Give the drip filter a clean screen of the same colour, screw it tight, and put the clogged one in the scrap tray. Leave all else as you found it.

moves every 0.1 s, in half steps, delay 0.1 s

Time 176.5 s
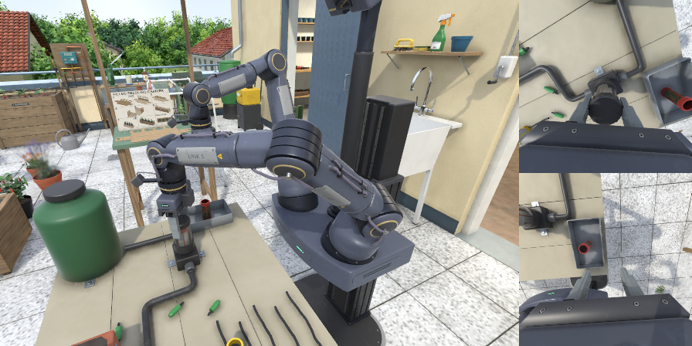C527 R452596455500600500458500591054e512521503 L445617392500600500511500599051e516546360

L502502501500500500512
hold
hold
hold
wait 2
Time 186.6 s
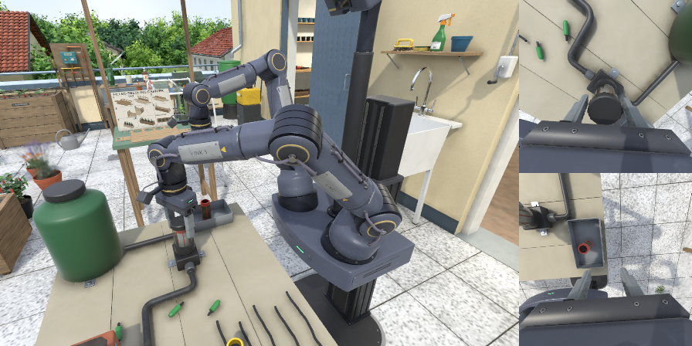C527 R452596455500600500458500591054e512521503 L445618392500600500407500537063e518540368

L503498499500384500500
L502498501500384500500
L502498501500386500500
L503498499500386500500
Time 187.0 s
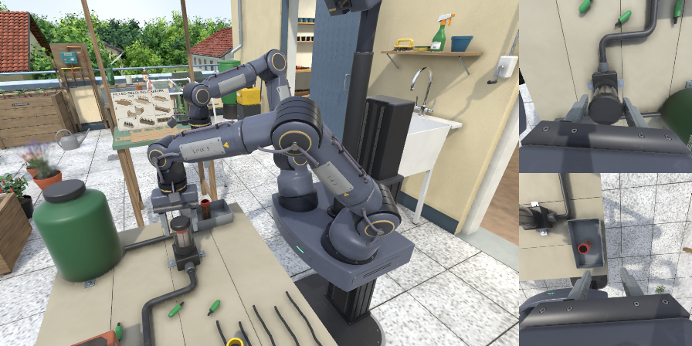C527 R452596455500600500458500591054e512521503 L445618392500600500411500455063e518538373

L503498499500386500500
L503498499500386500500
L502498501500384500500
L503498499499386502500
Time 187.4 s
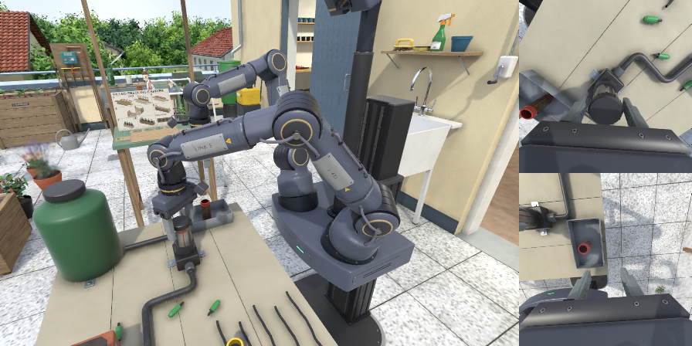C527 R452596455500600500458500591054e512521503 L445618392500600500472500404063e519536379

L502500501499384502500
L502500501500386500500
L503498499500384500500
L503498499500384500500
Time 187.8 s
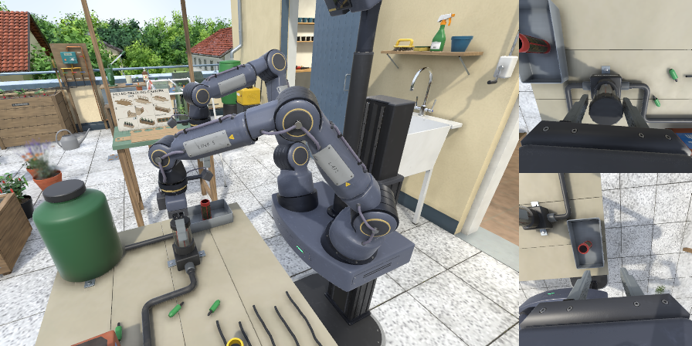C527 R452596455500600500458500591054e512521503 L445618392500600500552500415063e520535385

L504498500500384500500
L503500499500386500500
L503498499500386500500
L502498501500386500500
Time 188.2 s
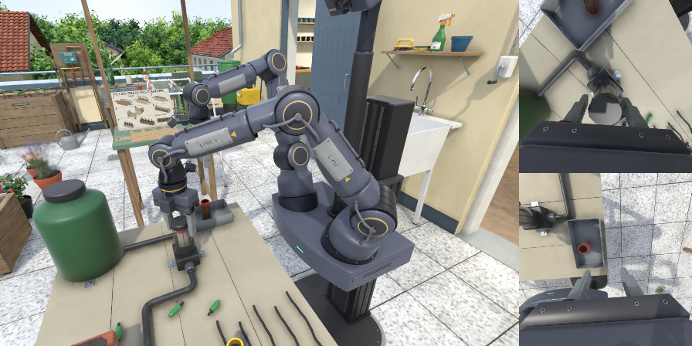C527 R452596455500600500458500591054e512521503 L445618392500600500598500483063e520535392

L502498501499386502500
L503500499499386502500
L503498499500384500500
L503498499500384500500
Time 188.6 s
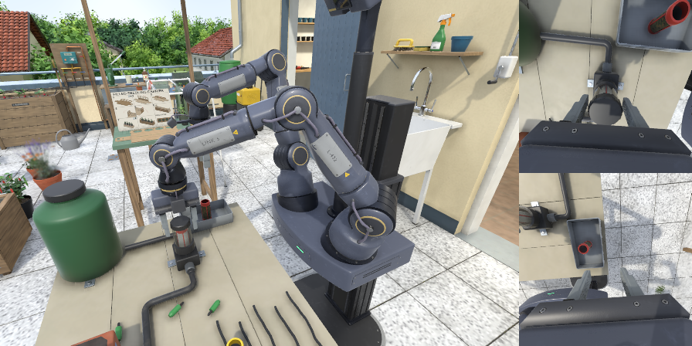C527 R452596455500600500458500591054e512521503 L445618392500600500580500560063e520535399

L503498499499386502500
L502498501499396502500
L503500499500410500500
L503500499500444500500
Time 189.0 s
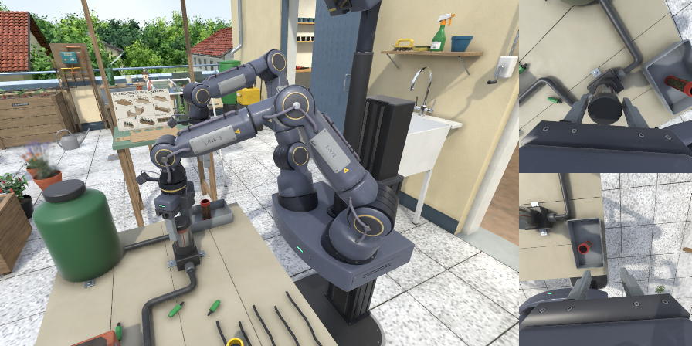C527 R452596455500600500458500591054e512521503 L445618392500600500513500599063e519537406

hold
hold
L503498499500500500476
hold
hold
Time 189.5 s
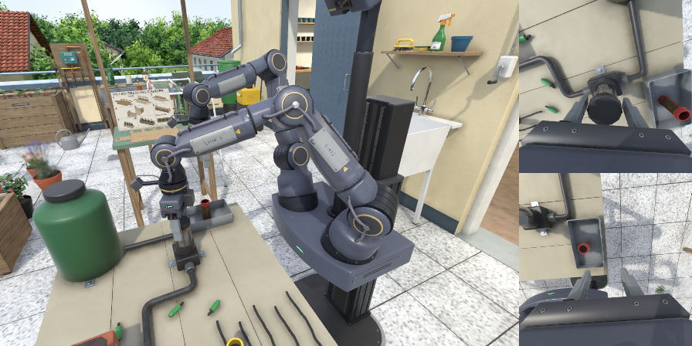C527 R452596455500600500458500591054e512521503 L445618392500600500496500600063e519537407

hold
hold
hold
L502498501502506501500
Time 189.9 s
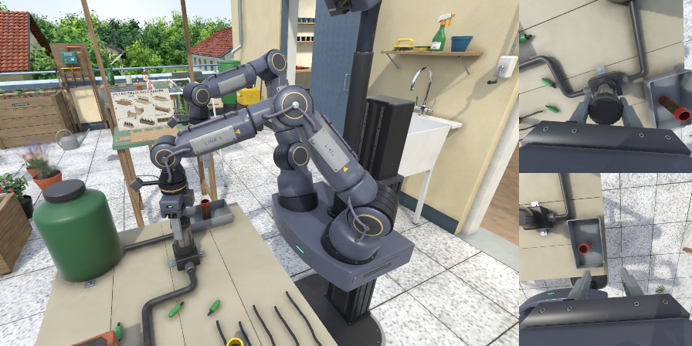C527 R452596455500600500458500591054e512521503 L445618392500600499496501600051e519537407

L502498501502530501500
L502498501502558501500
L502498501502584501500
L502500501502598501500
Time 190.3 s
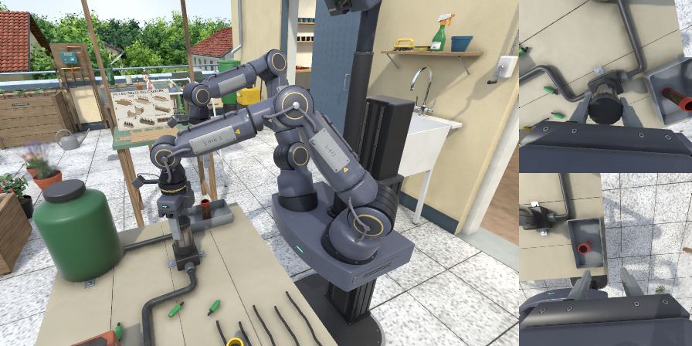C527 R452596455500600500458500591054e512521503 L445618392500600499525501597051e520536403

L502500501502604501500
L502500501502610501500
L502500501501608498500
L502500501501606498500
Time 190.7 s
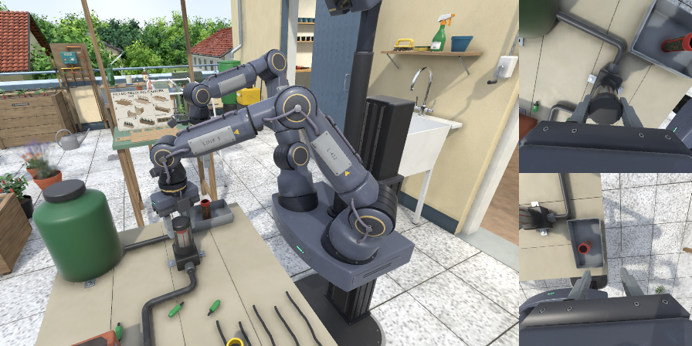C527 R452596455500600500458500591054e512521503 L445618392500600499585501553051e520535396

L502500501501608498500
L502500501501608498500
L502500501501608498500
L502500501501606498500
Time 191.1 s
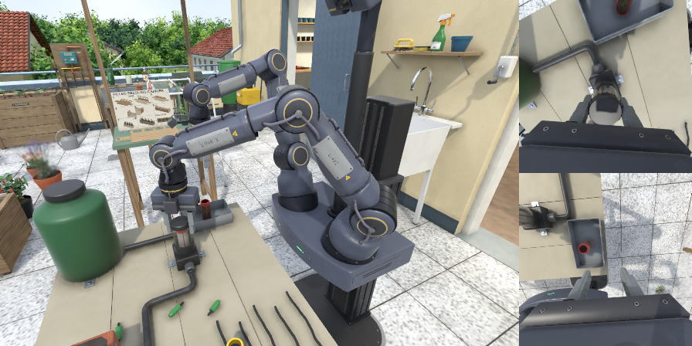C527 R452596455500600500458500591054e512521503 L445618392499600500598501478051e520534390

L502500501501608498500e496504477
L502500501501606498500
L502500501499608497500
L502500501499606497500
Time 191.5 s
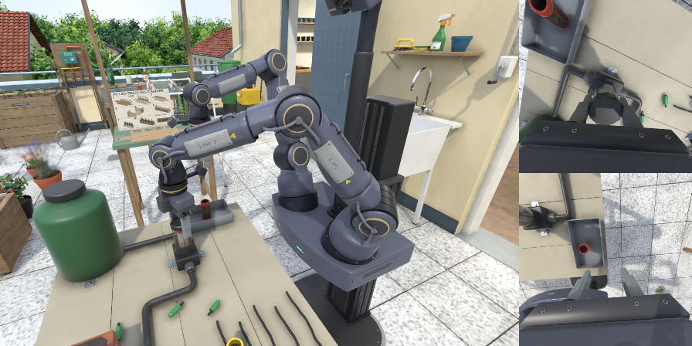C527 R452596455500600500458500591054e512521503 L445618392499600500554501416051e520535384

L502500501498608499500
L502500501498606499500
L502500501498608499500
L502500501498606499500
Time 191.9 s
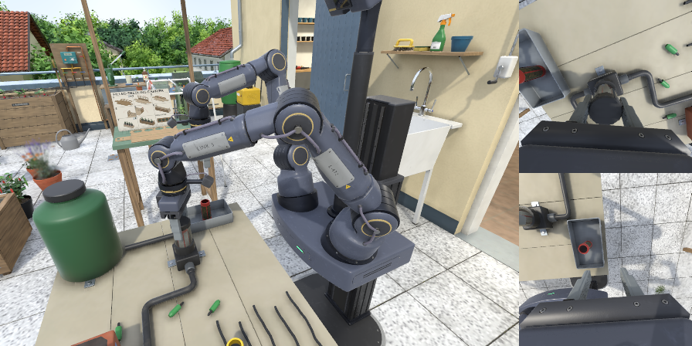C527 R452596455500600500458500591054e512521503 L445618392500600501480500402051e519536378

L502500501498608499500
L502500501498606499500
L502500501497608501500
L502500501497608501500
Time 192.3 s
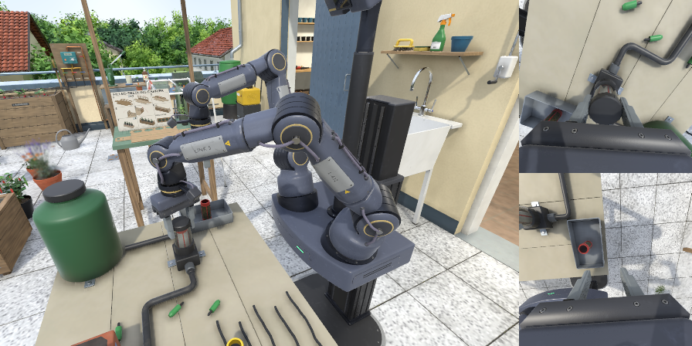C527 R452596455500600500458500591054e512521503 L445618392500600501416500445051e518538372

L502500501499606502500
L502500501499608502500
L502500501499608502500
L502500501499604502500
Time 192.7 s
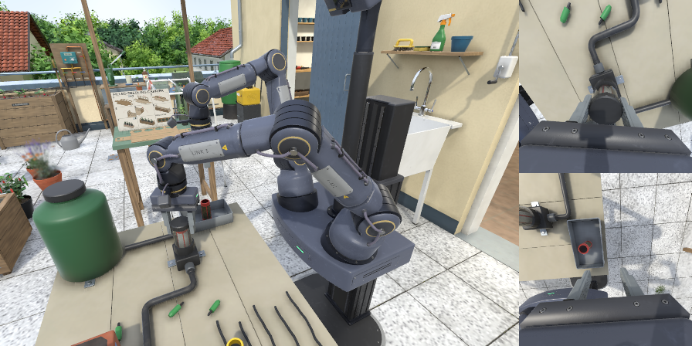C527 R452596455500600500458500591054e512521503 L445618392501600500402500519051e517541367

L502500501499598502500
L502500501499588502500
L502500501499572502500
L502500501499560502500
